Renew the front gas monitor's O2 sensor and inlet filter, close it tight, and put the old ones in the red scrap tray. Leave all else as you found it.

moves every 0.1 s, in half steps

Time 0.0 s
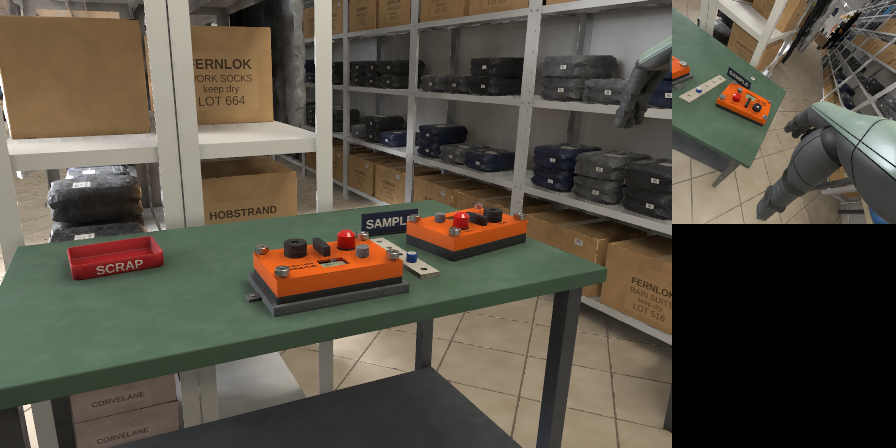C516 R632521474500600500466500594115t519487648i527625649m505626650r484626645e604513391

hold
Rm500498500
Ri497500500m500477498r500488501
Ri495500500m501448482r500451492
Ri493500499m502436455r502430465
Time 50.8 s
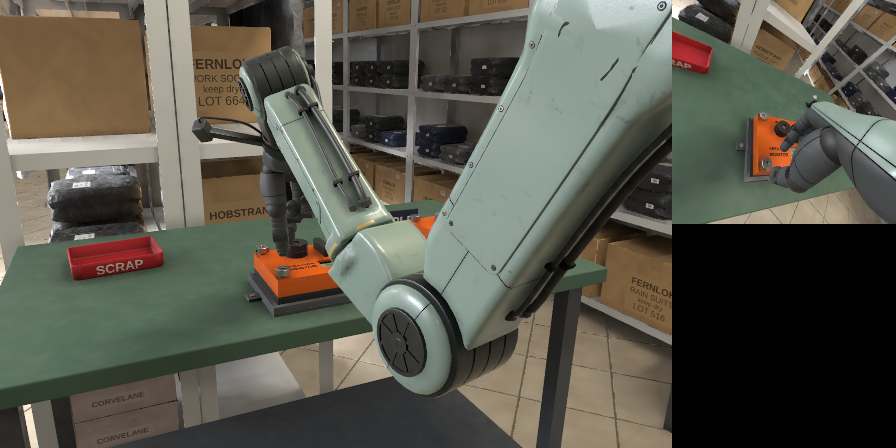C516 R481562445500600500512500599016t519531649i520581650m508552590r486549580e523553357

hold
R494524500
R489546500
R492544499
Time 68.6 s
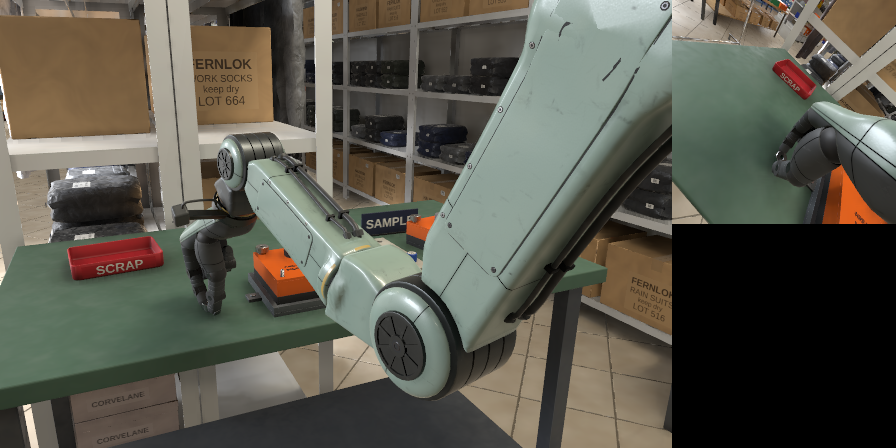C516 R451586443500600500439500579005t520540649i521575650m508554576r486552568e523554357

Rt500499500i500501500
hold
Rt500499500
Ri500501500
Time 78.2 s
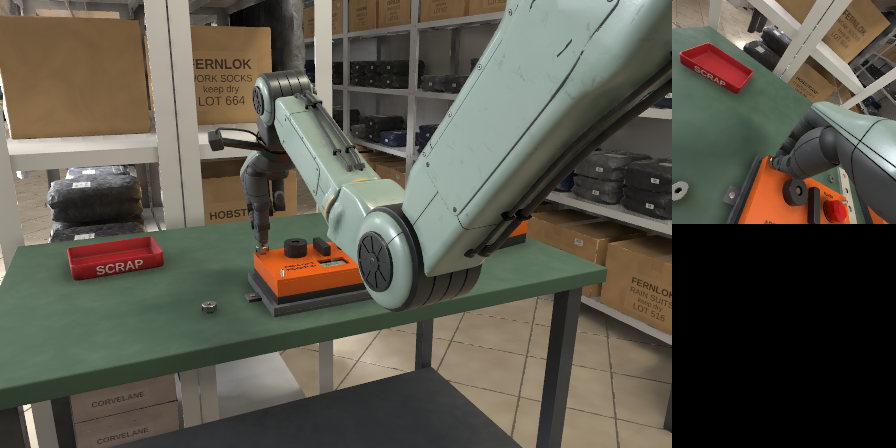C516 R468567472500600500468500595000t520547649i522564651m508552589r487549579e520543375

Rt500502499i501498500
Rt499490501i500511502m499500510
Rt500475504i499534504m498508534
Rt500453501i505554500m498539555r500500501
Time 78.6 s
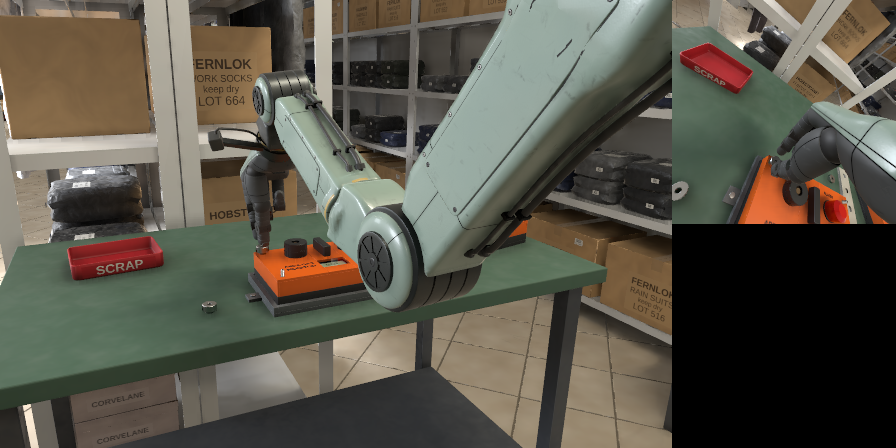C516 R468567472500600500468500595019t519531652i522582654m507555613r487549579e520543375

Rt501456499i507550497m500564547
Rt500466495m502556524
Rt500482496i504516496m502531505
Rm501517500
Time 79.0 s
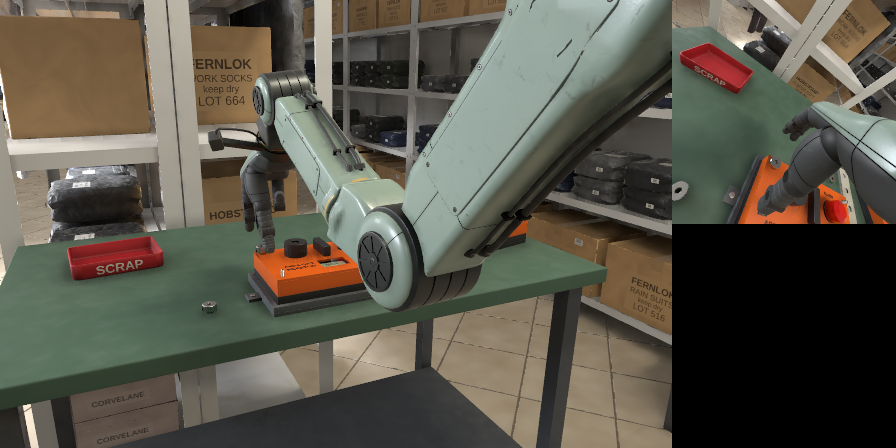C516 R468567472500600500468500595111t520489648i530622650m508617650r487549579e520543375

Rt500496499
R500500500500504500500t500505501i501499500m500497500
R500500500500516500500t500510501i501495500m500489500
R498500499500528500500t500512501i501492500m500488500
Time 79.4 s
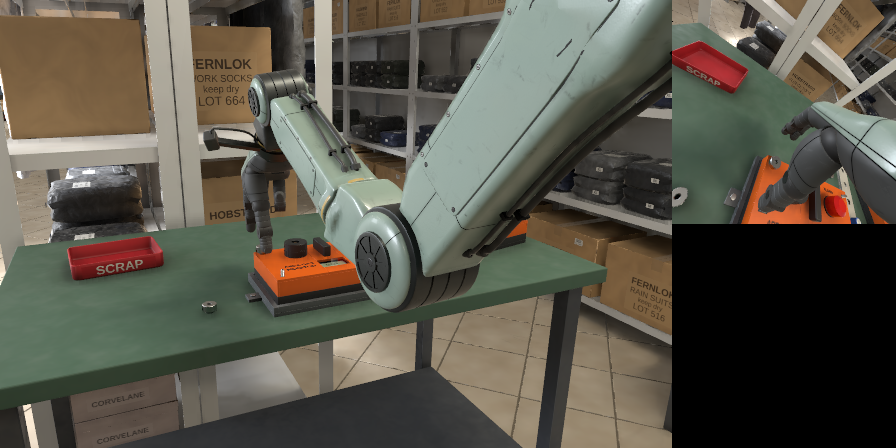C516 R468567472500600500477500597101t520495649i530616652m508616650r487549579e519543375

R498502499500540500500t500511500i500494499m500491500
R499502497500550500500t500510500m500491500
R498502499500552500500t500511500i500495499m500490500
R498500499501552498500t500511500i500493499m500489500
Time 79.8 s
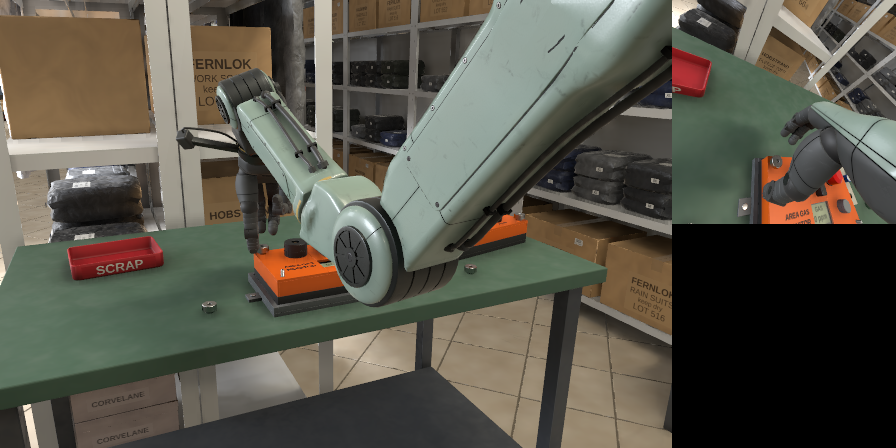C516 R468568471500600500514500599079t520509649i531609650m508604650r487549579e514541374

R498500499501552498500t500511500i500490500m500489500
R499502497500552500500t500510500i500490500m500489500
R499506497500548500500t500509500i500489500m500489500
R498510499499542497500t500508500i500489500m500489500
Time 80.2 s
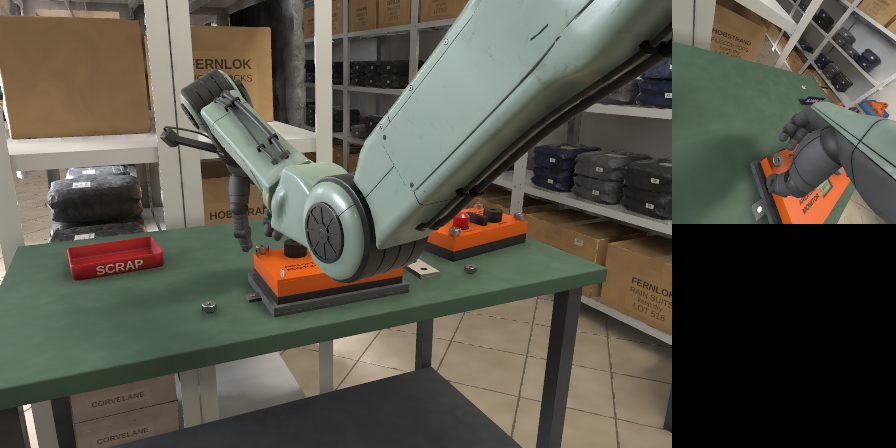C516 R467569471500600500551500586053t520521649i530596650m508590650r487549579e507536377

R500512500499526497500t500509500i500489500m500489500
R500512500500508500500t500509500i500489500m500495500
R500514500t500508500i500489500m500495500
R500510500500500500500t500502499i500498499m500497499
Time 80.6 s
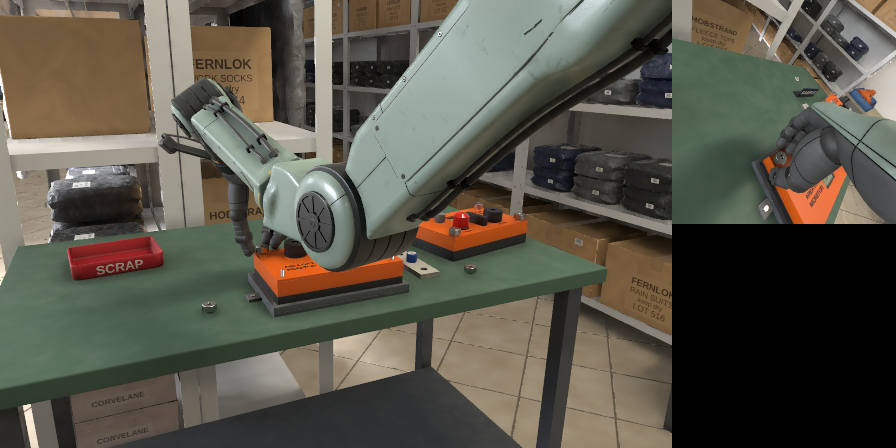C516 R467572471500600500557500582032t520531649i531582650m508581650r487549579e505534378

R500506500t501510498i500495499m500491498r500500498
Rt500501500i500497500m500498500r500499500
Rt500502501m500496501r500500501
Rt499501501i500497501m500502501
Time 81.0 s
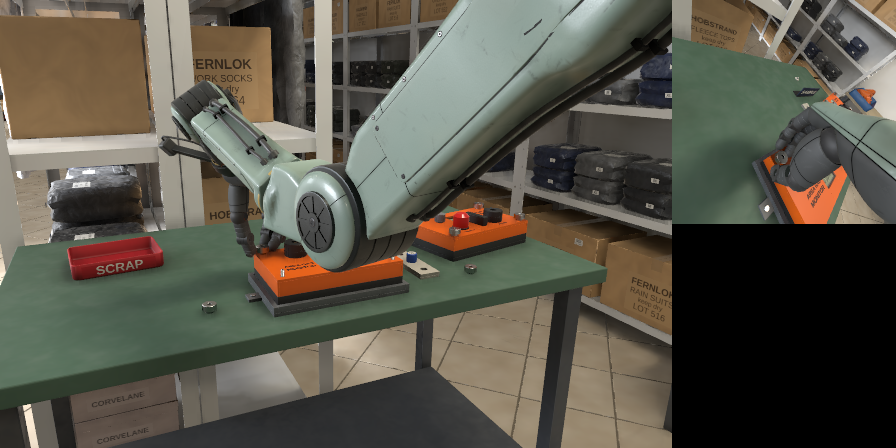C516 R467572471500600500557500582025t520534649i530579650m508576650r487548580e505534378

Rt500504500i500495500
Rt500505500i500494500
Rt500505500i500494500
Rt500504500i500499500
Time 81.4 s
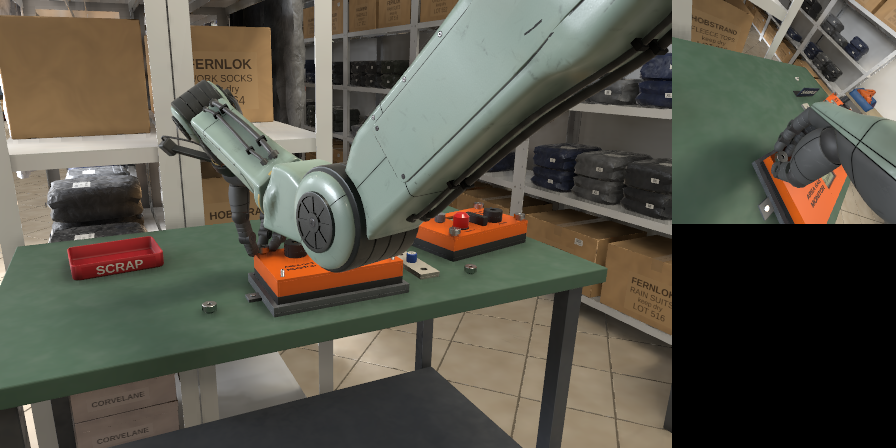C516 R467572471500600500557500582018t520540649i531574651m508578650r487549580e505534378

Rt500505500
Rt500505500
Rt500503499i500496499m500497499r500500499
Rt500508497i499492498m500494498r500500496
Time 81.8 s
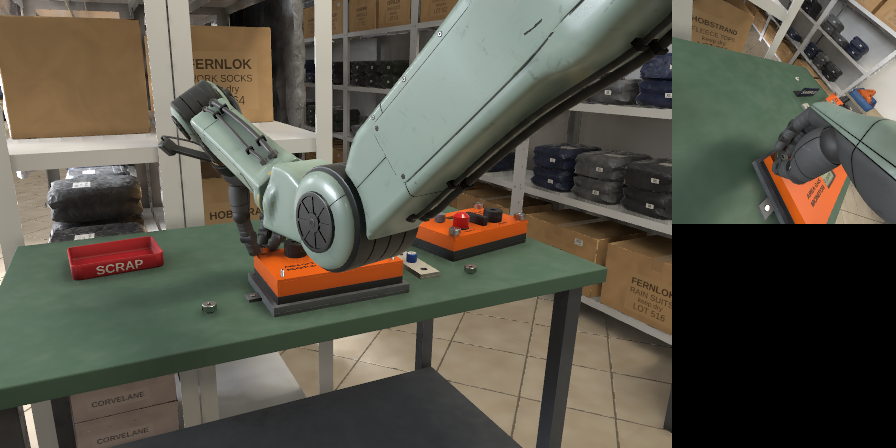C516 R467572471500600500557500582015t520542649i531574650m508577650r487549579e505534378

Rt501509497i499491498
Rt501511496m500495498r500500496
Rt501514495i498492497m500495498r500500497
Rt501516494i498491496m500494497r500500497
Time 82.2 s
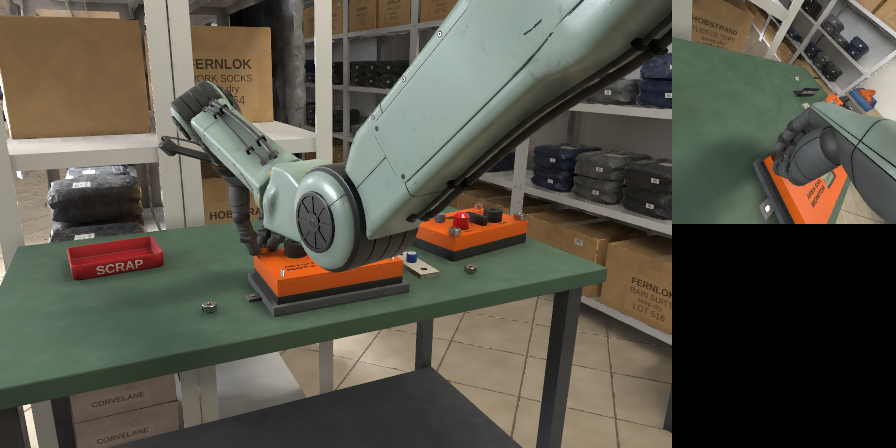C516 R467572471500600500557500582012t520543648i531573650m508576649r487549574e505534378

Rr500500497
Ri499490497r500501497
R503498499500494500500r500501497
R503498499500468500500
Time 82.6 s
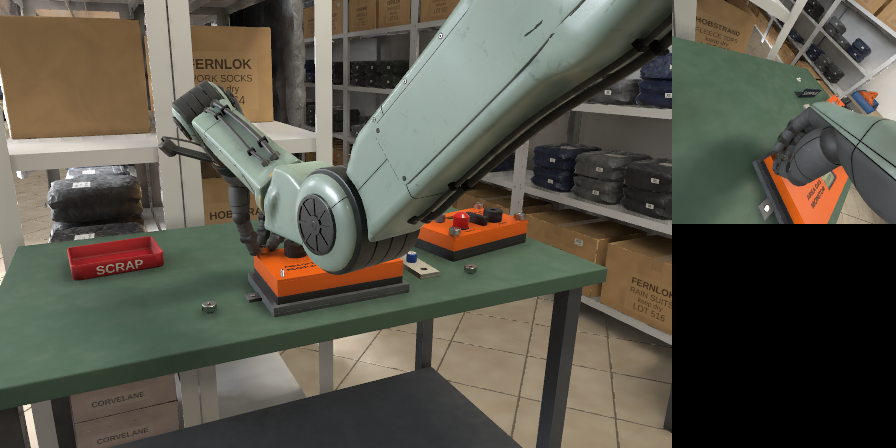C516 R467572471500600500552500585010t520544648i531571649m508576649r487550571e505534377

R503498499500440500500t501516494m499493497r500501497
R504498500500426500500t501520493i497491497m499491497
R504498500499426502500t502522492i497490497m500490497r500501498
R504498501501428503500r500501499
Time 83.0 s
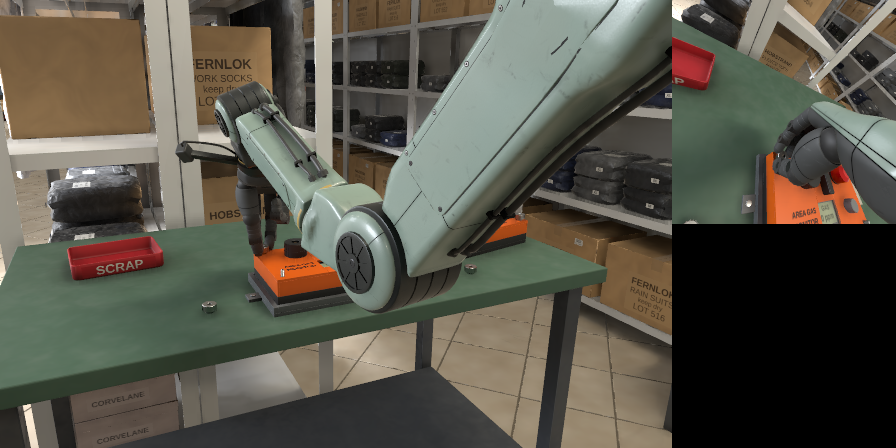C516 R467572471501600499501501600010t521544648i531571650m508575649r487551568e515542373

R504498501502448501500i498489496m500489496
R504498501502478501500t501522491
hold
R501498503
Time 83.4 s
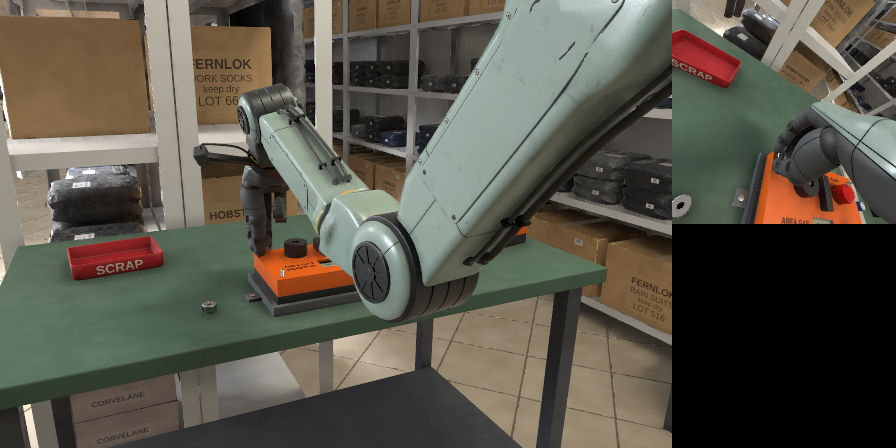C516 R468572471501600500484500599009t521544648i531570649m508575649r487551568e519544372

hold
R501498503500480500500
R503498503498450499500
R503498503499434502500
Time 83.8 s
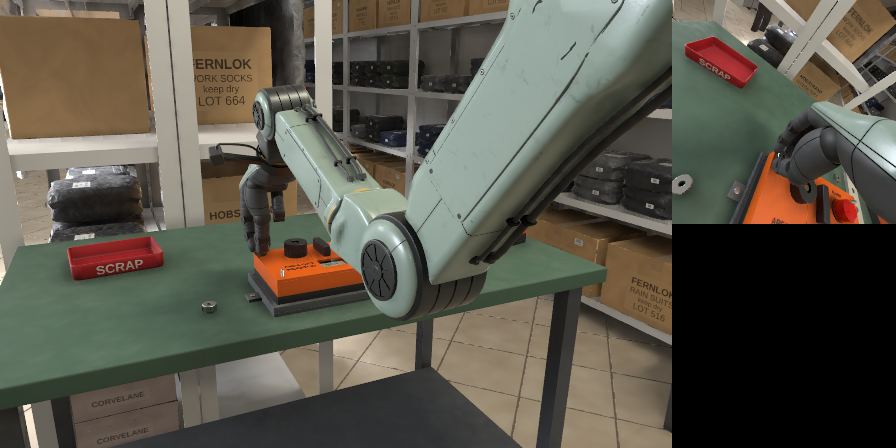C516 R468572471501600500461501592009t521544648i531570649m508575649r487551568e521544373

R503500503499430502500t499522492m500490496
R502498505499442502500
R500498504501470503500
hold
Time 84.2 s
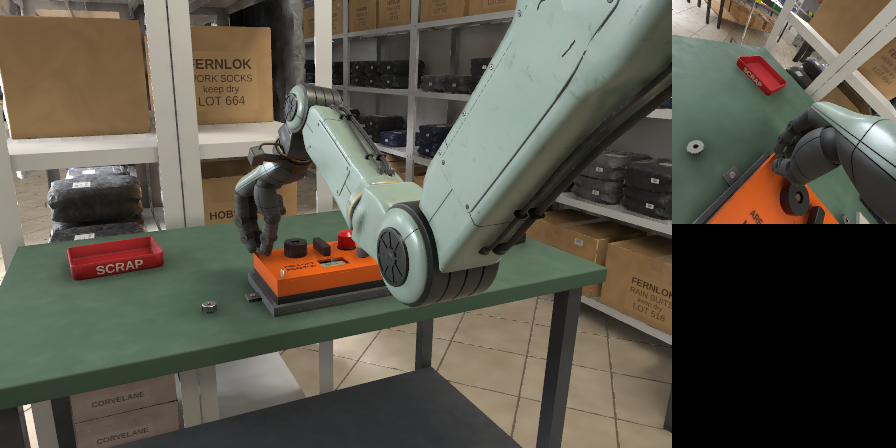C516 R468572471500600500433500574009t521543648i531569649m508574649r487551568e525543377

R500498504500500500500
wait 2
Rt499513496i499495499m500495498
Rt500501500i500499500m500499500
Rt500499500i500501500m500501500
hold
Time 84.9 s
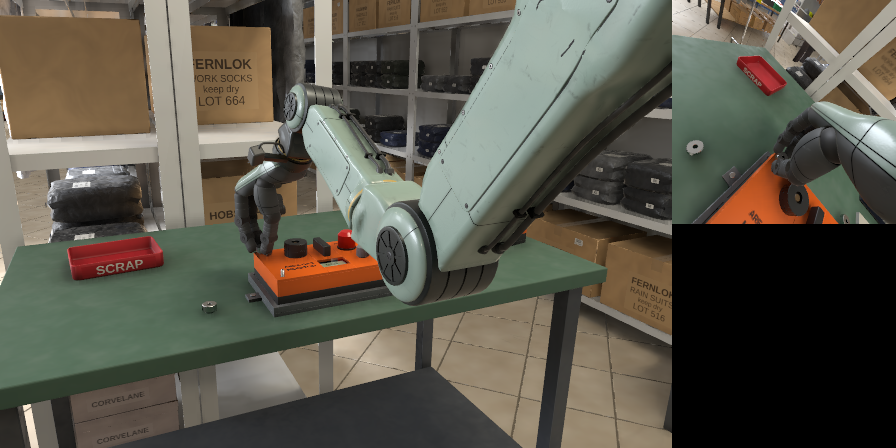C516 R468572471501600500433500574012t521541649i531570650m508575649r487551568e525543378

Ri500501500m500501500
Rt500500499i500501500m500502500
Rt500497499i500505499m500505500
Rt499492499i499509499m500506500r500498505
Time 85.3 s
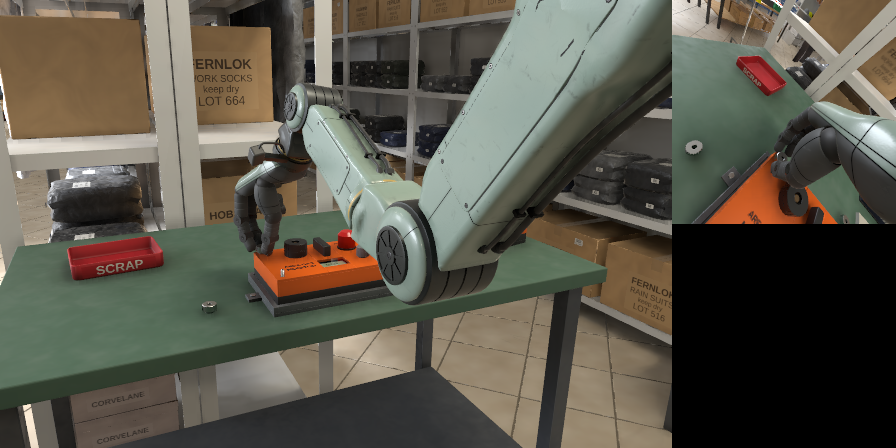C516 R468572471501600500433500574019t522538648i531574649m508579649r487551568e525543378

R500500500t498491500i499509500r500497508
Rt498495500i500504501m500501500r500497508
R499500497500514500500t499499501m500499501r500499507
R499500497500542500500
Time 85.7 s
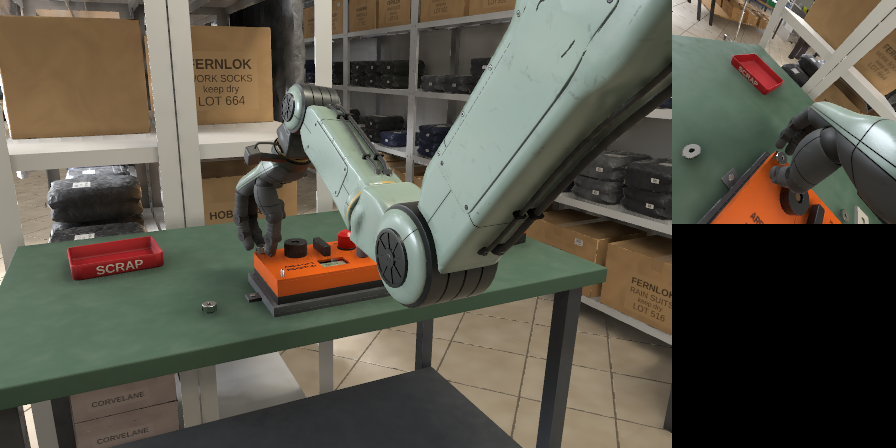C516 R468572471500600500440500580029t520532649i531580650m508581650r487548578e524543377

R498500499500562500500m500499500
R498500499500568500500r500500501
R498500499500568500500
R498500499501570498500
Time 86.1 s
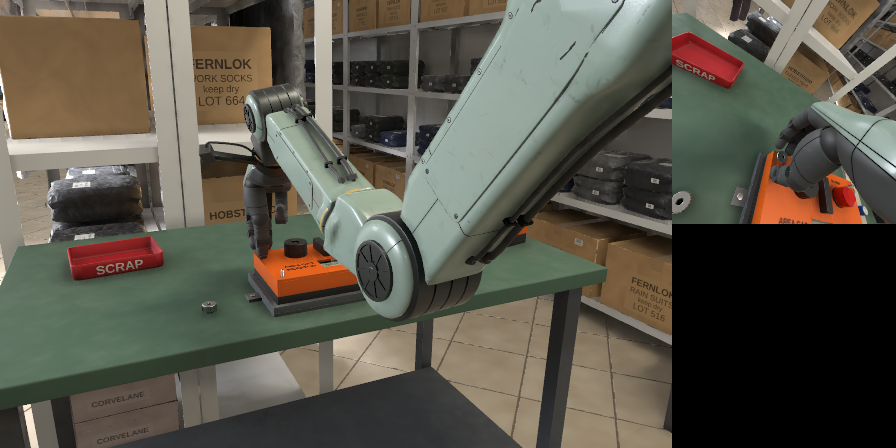C516 R468572471499600499488501599028t520532649i531580650m508580650r487548579e519544373

R497500501501572498500
R496498500501572498500
R497498501501574498500
R497498501501574498500
